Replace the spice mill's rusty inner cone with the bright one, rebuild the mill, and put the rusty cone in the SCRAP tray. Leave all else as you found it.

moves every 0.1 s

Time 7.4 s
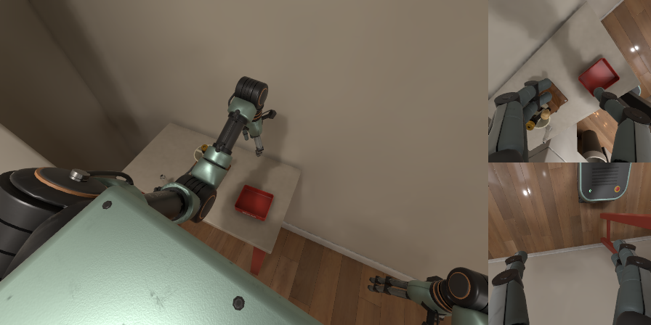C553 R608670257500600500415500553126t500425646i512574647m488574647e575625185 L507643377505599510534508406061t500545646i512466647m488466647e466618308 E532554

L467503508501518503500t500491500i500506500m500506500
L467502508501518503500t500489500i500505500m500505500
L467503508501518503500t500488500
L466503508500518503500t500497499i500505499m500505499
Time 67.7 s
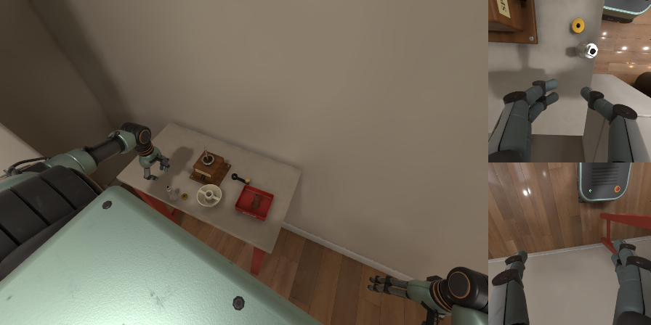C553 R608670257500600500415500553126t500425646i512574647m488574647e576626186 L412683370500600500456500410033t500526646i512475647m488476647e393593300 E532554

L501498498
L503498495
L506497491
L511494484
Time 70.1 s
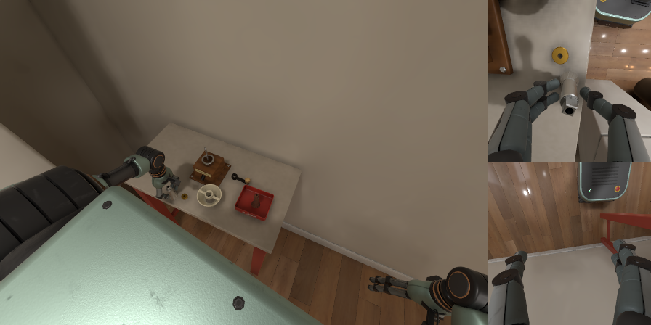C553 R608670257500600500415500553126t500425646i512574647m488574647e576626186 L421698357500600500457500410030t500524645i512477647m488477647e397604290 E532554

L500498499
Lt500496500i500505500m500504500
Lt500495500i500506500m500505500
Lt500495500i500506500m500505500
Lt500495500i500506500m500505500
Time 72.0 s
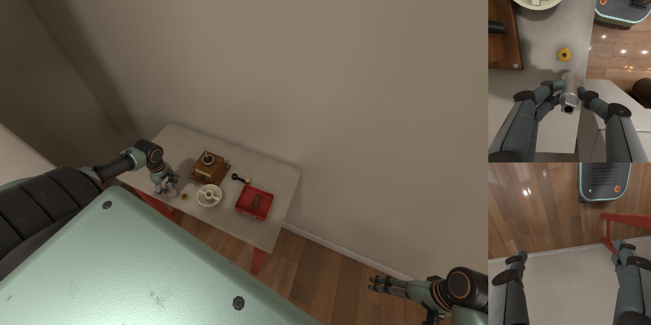C553 R608670257500600500415500553126t500425646i512574647m488574647e576626186 L423689358500600500459500409014t500518645i512486647m488488646e392596293 E532554

L518455512500494500500t500480491i500519492m500515494
L523455518500493500500
L525458520500492500500
L528459522500492500500
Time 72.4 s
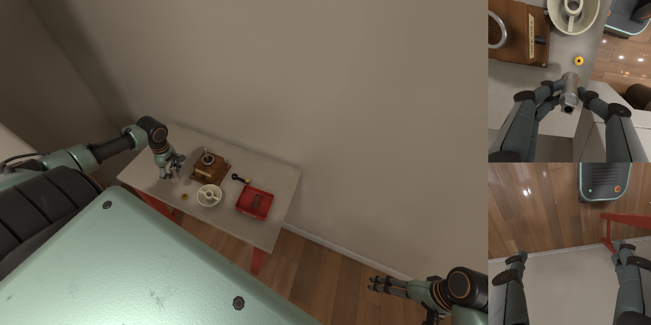C553 R608670257500600500415500553126t500425646i512574647m488574647e576626186 L430672364500600500467500405013t500518645i512486647m488488646e391590300 E532554

L529462522500493500500
L530463523500493500500
L531465525500492500500
L532469526500492500500
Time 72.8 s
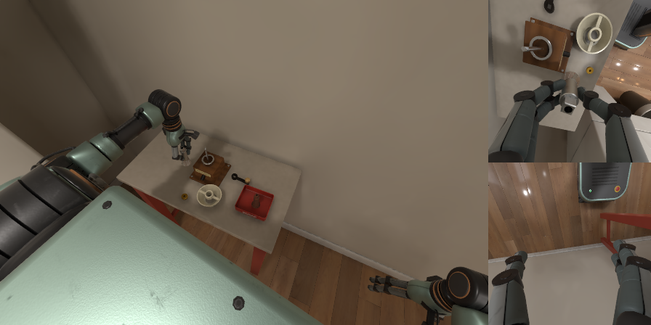C553 R608670257500600500415500553126t500425646i512574647m488574647e576626186 L443657374500600500478500402013t500518645i512486647m488488646e403599308 E532554

L534473527501493500500
L532481525501495500500
L528490521501496500500
L519499514500497500500
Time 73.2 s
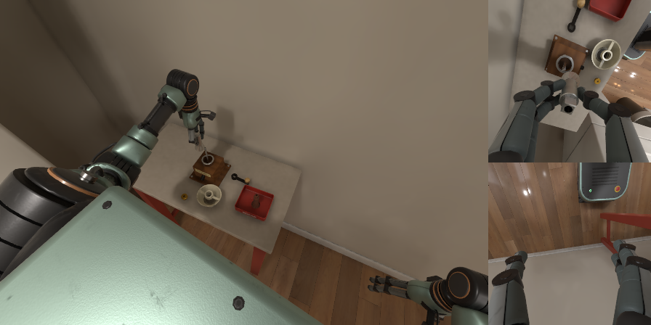C553 R608670257500600500415500553126t500425646i512574647m488574647e576626185 L458647387500600500489500401013t500518645i512486647m488488646e424606317 E532554

L509504506
L503503501501499500500
hold
hold
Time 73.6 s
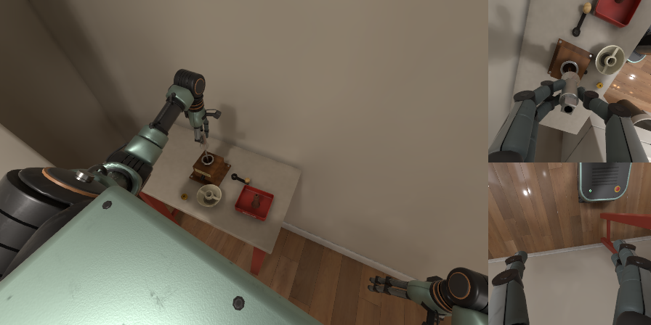C553 R608670257500600500415500553126t500425646i512574647m488574647e576625185 L460649389500600500491500400013t500518645i512486647m488488646e428607318 E532554

hold
L500500500
L500502500
L500504500
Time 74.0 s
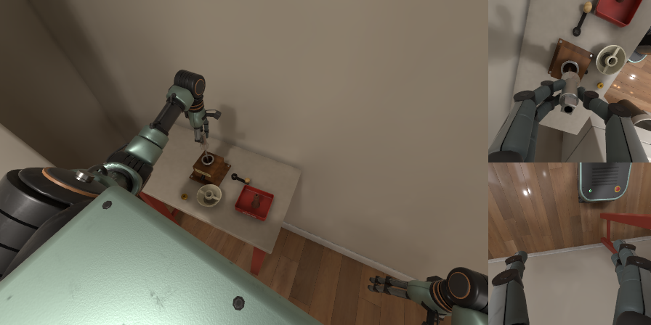C553 R608670257500600500415500553126t500425646i512574647m488574647e576625185 L460650390500600500490500400013t500518645i512486647m488488646e429607318 E532554

L500505499
L500504499
L500502498
L500500498
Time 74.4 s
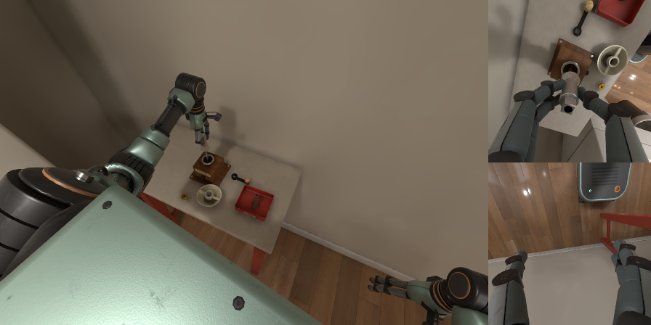C553 R608670257500600500415500553126t500425646i512574647m488574647e576626185 L460652390500600500490500400013t500518645i512486647m488488646e429608317 E532554

hold
L500498499
hold
L500499499
L499502498
L499508498
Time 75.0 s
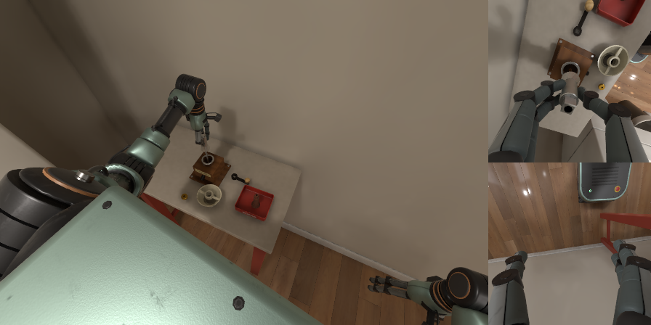C553 R608670257500600500415500553126t500425646i512574647m488574647e576626185 L460654390500600500490500400013t500518645i512486647m488488646e429608317 E532554

L499518498
L499526497500501500500
L500533498
L500534499
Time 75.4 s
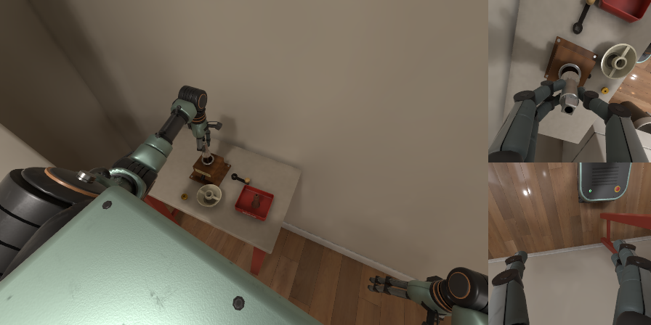C553 R608670257500600500415500553126t500425646i512574647m488574647e576625185 L460665390500600500490500401013t500518645i512487647m488488646e431611315 E532554

L500529498
L500520498
L500512499
L500508499
